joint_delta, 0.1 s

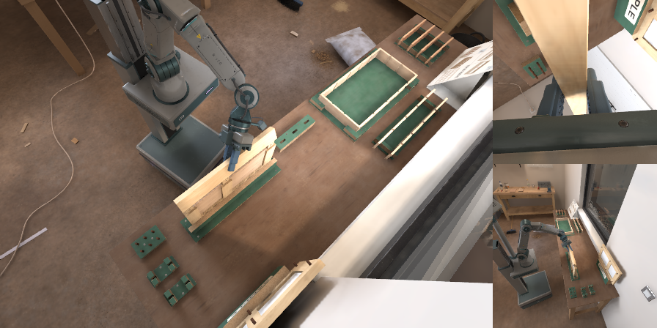R joints 18 14 13 108 -62 53 -35, 556 -209 276, 24 -70 -67, 85 -19 50, 22. Torso joints 471. Base. Camera 755 -457 1041, -19 34 -92, 81 59 5

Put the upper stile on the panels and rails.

R503511503486520513470478 B500500500
